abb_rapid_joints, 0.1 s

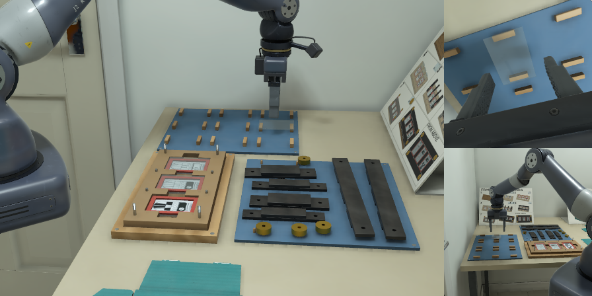R joints -2 61 52 0 67 38, 660 18 57, -1 0 -100, -60 -80 0, 67. Torso joints 492. Base. Camera -37 -962 480, 46 80 -40, 86 -50 -2
MoveAbsJ [-1.6,61.3,52.1,0.3,67.2,38.4], vmax, fine, tool0;
g_MoveTo 67.2;
Set_torso [492.1];
Set_base [0.0,0.0,0.0];

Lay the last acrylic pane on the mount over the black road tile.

MoveAbsJ [-1.9,63.2,49.6,0.3,67.4,38.6], vmax, fine, tool0;
